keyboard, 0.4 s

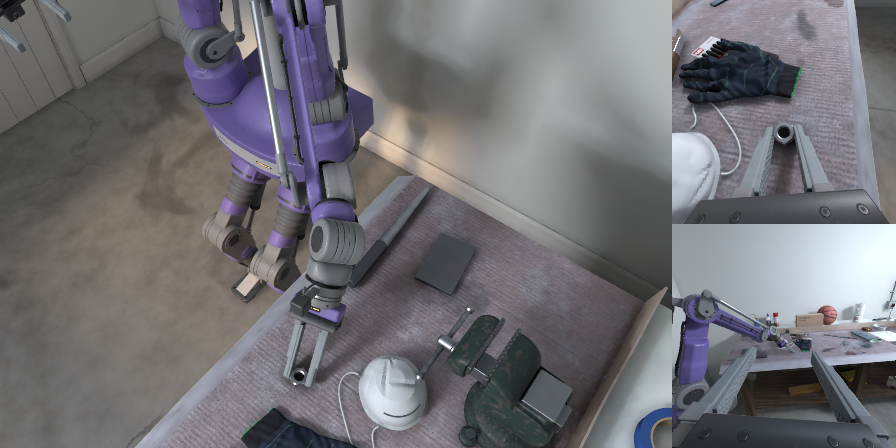R -493 591 849, 74 11 -66, -67 14 -73, 80. L -65 940 392, -26 76 -60, -92 0 40, 28. Camera 956, 0 80 60, 100 1 0

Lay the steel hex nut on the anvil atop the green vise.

L> d4 r17 s1 x28
